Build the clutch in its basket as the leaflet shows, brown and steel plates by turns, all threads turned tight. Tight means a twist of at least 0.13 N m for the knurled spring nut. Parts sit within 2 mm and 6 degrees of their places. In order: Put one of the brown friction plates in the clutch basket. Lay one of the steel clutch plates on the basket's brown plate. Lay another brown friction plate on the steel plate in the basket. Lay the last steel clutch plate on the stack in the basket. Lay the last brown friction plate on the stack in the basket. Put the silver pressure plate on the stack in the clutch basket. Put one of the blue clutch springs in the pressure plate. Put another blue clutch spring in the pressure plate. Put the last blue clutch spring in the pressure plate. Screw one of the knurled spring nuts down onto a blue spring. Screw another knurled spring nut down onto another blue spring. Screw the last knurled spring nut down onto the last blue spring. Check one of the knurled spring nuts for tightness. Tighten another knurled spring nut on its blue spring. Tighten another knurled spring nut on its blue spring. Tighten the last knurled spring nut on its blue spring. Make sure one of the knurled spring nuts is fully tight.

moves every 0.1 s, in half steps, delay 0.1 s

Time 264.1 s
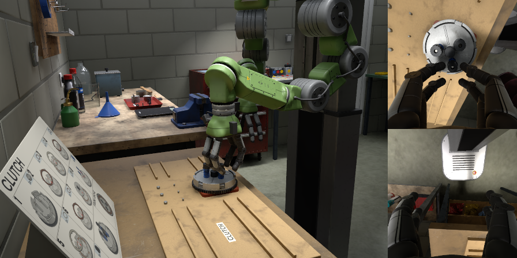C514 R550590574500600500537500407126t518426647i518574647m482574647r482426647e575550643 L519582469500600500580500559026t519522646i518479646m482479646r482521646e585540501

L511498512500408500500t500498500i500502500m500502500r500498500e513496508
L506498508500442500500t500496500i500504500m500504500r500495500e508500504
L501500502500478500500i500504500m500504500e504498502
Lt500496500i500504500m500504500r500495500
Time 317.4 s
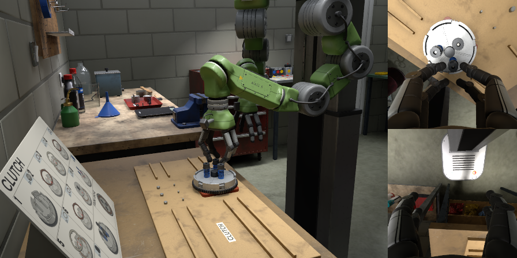C514 R550590574500600500537500407126t518426647i518574647m482574647r482426647e575550643 L516581486501600500418500557025t519521646i518480646m482484645r482517646e586543504

Lm500497501
hold
L500500500500490500500
L495498504500458500500
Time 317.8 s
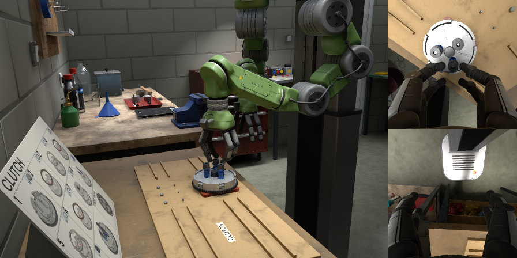C514 R550590574500600500537500407126t518426647i518574647m482574647r482426647e575550643 L516581486500600500417500556026t518521646i518479647m482479646r482521646e586543504

L489496505500424500500
L486498505500406500500
L487500502500410500500t500497500i500503500m500503500r500497500
L491500502498444501500t500496500i500505500m500505500r500495500
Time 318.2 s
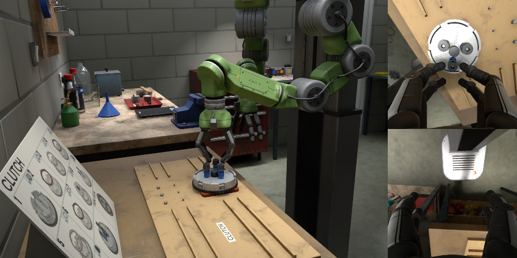C514 R550590574500600500537500407126t518426647i518574647m482574647r482426647e575550643 L514581487501600500400501507026t518521646i518479647m482479647r482521646e585540504

L497500500t500496500
Lt500496500i500505500m500505500r500495500
L502500499500502500500t500496500i500505500m500505500r500495500
Lt500496500i500501500m500505500r500495500
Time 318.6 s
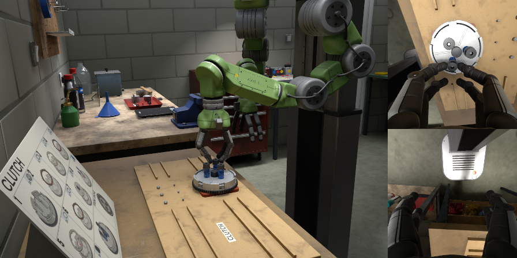C514 R550590574500600500537500407126t518426647i518574647m482574647r482426647e575550643 L513581487500600500400500490017t518516646i518483647m482485647r482515646e585539504

L502500499500504500500t500501500m500505500r500495500
Lt500494498i500511496m500508497r500492497
L502500499500504500500t500482492i500527487m500523488r500478488
L503500500501508502500t500472485i500540476m500534477r500467477
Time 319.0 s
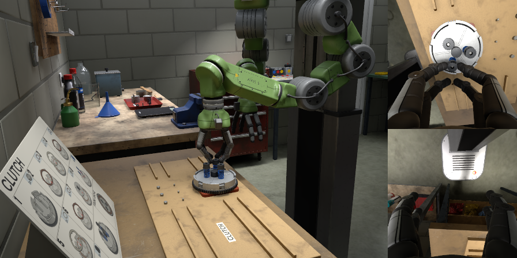C514 R550590574500600500537500407126t518426647i518574647m482574647r482426647e575550643 L513581487500600500400500492015t518515647i518484647m482492645r482508645e585539504

L503500500501514502500t500471483i500541473m500532477r500468477
L504500499500520500500t500471483i500541473
L504500499500524500500r500469479
L506500501500526500500
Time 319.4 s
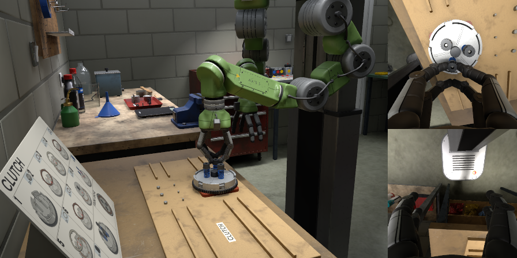C514 R550590574500600500537500407126t518426647i518574647m482574647r482426647e575550643 L513581487500600500400500503012t518514646i518485646m482495643r482505643e585540504

L504498499500524500500
L506498498500524500500
L506498498500522500500
L504500499500516500500
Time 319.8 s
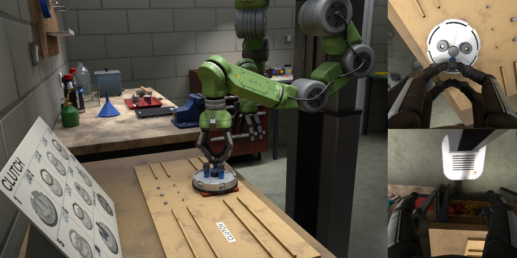C514 R550590574500600500537500407126t518426647i518574647m482574647r482426647e575550643 L514581487500600500402500520012t519514646i518486646m482495643r482505643e586540504

hold
hold
hold
hold
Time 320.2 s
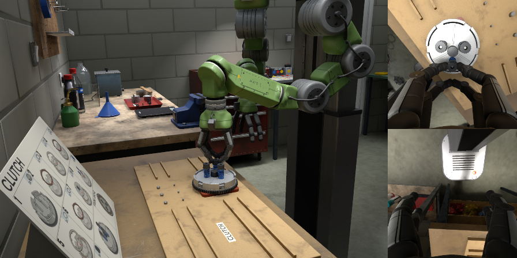C514 R550590574500600500537500407126t518426647i518574647m482574647r482426647e575550643 L514581487500600500403500525012t519514646i518486646m482495643r482505643e586541504

hold
hold
hold
hold
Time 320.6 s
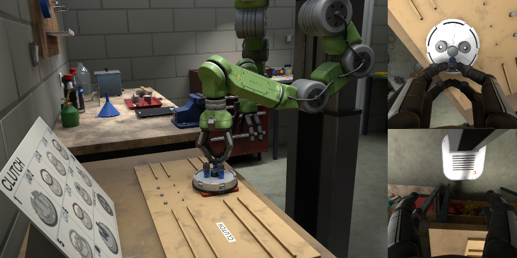C514 R550590574500600500537500407126t518426647i518574647m482574647r482426647e575550643 L514581487500600500403500525012t519514646i518486646m482495643r482505643e586541504

hold
hold
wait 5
L504498499500510500500
L504498499500518500500
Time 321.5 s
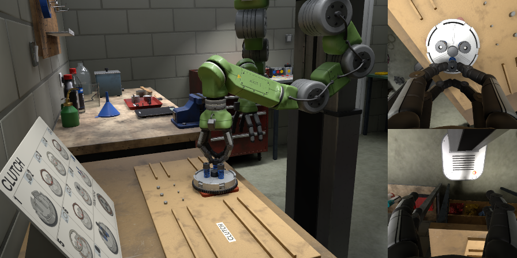C514 R550590574500600500537500407126t518426647i518574647m482574647r482426647e575550643 L514581487500600500403500525012t518514646i518486646m482495643r482505643e586541504

L506500498500524500500
L506498498500526500500
L506498498500526500500
L505500496500524500500
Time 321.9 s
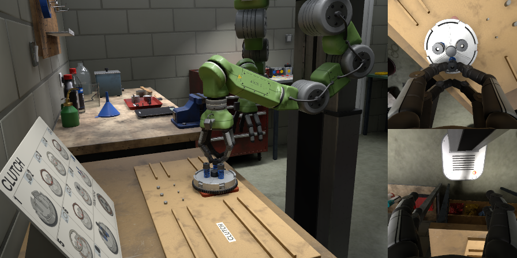C514 R550590574500600500537500407126t518426647i518574647m482574647r482426647e575550643 L515581487500600500409500541012t519514646i518485646m482495643r482505643e586541504

L505500496500524500500
L505498496500524500500i501541474
L506498498500516500500i501541474
L504500499i501541474
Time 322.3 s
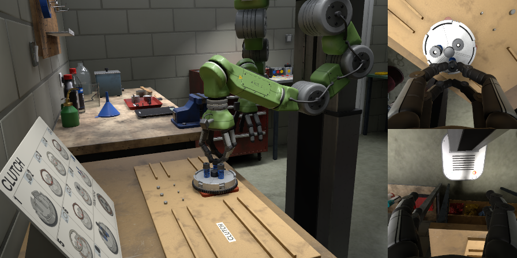C514 R550590574500600500537500407126t518426647i518574647m482574647r482426647e575550643 L515581486500600500417500555012t519514646i518486646m482495643r482505643e586542504

Li501541474
Li501541474
Li502541474
L503498500i502540474
Li502540474
Li502540474
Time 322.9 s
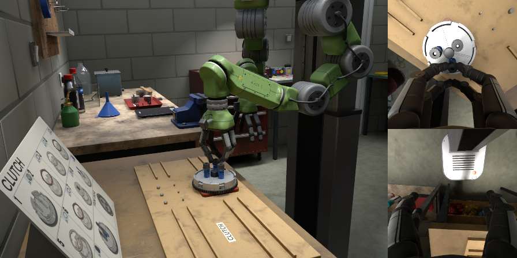C514 R550590574500600500537500407126t518426647i518574647m482574647r482426647e575550643 L515581486500600500417500556011t519514646i518486646m482495643r482505643e586543504

Li502540474
L503498500i502540474
Li502540474
Lr500470479
Lm500530478r500471479
Lt500472485i500539476m500528480r500473481
Lt500486494i500521491m500513492r500487492
Lt500501500i500501500m500497500r500503500
Li500499500m500495500r500505500
Lt500501499i500499499m500495500r500505500
Lt500501499i500498499m500495500r500505500
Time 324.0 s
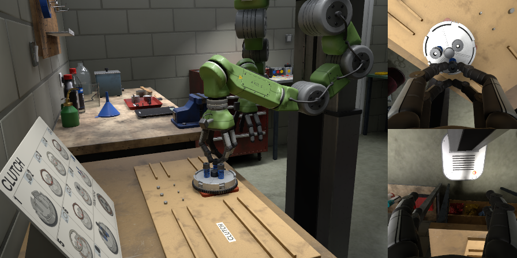C514 R550590574500600500537500407126t518426647i518574647m482574647r482426647e575550643 L516581485500600500417500556015t519516647i518485647m482493643r482508643e586542504

Lt500502500i500497500m500496501
Lt500505500i500494500m500490502r500509502
Lt500505501i500496501m500490503r500509503
Lt500503500i500497500r500509503
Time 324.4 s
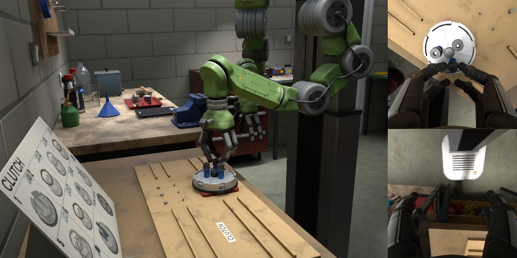C514 R550590574500600500537500407126t518426647i518574647m482574647r482426647e575550643 L516581486500600500417500556021t519519646i518482646m482487644r482513643e586542504

Lm500495502
Lt500499500
Lr500501501
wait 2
L500500500500494500500m500501500r500499500
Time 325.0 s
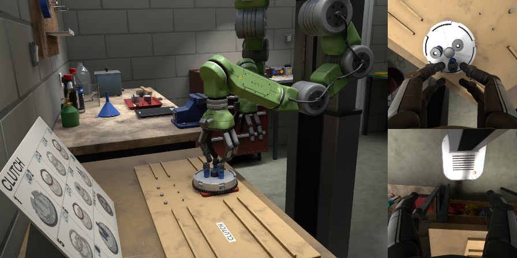C514 R550590574500600500537500407126t518426647i518574647m482574647r482426647e575550643 L516581486500600500417500556026t519521646i518479646m482478647r482522647e586542504

L496498505500462500500
L492498509500426500500
L488498507500406500500
L487498502498408501500t500498500i500502500m500503500r500497500
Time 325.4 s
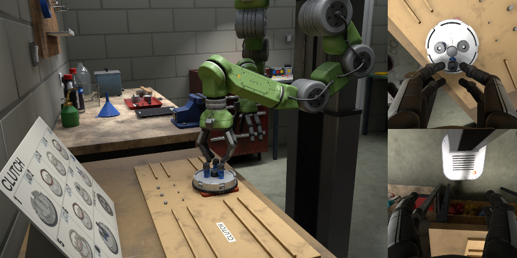C514 R550590574500600500537500407126t518426647i518574647m482574647r482426647e575550643 L514581487501600500403501525026t519521646i518479646m482479647r482521647e586541504

L491498502498442501500t500495500i500504500m500505500r500495500
L498500501501478502500i500504500m500505500r500495500
Lt500495500i500504500m500505500r500495500
L502500499500502500500t500495500i500504500m500505500r500495500
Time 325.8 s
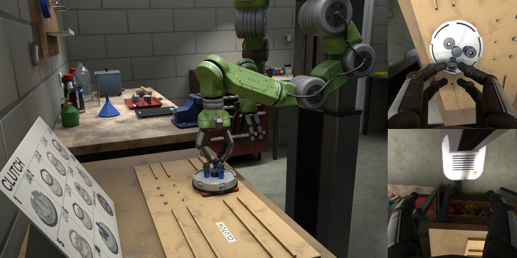C514 R550590574500600500537500407126t518426647i518574647m482574647r482426647e575550643 L513581487500600500400500490019t519517647i518482646m482484647r482517647e585538504

Lt500501500i500504500m500505500r500495500
L501502502500502500500t500501500i500500501m500505500r500495500
Lt500493497i500508497m500507497r500493497
L502500499500504500500t500481492i500524488m500522488r500478488
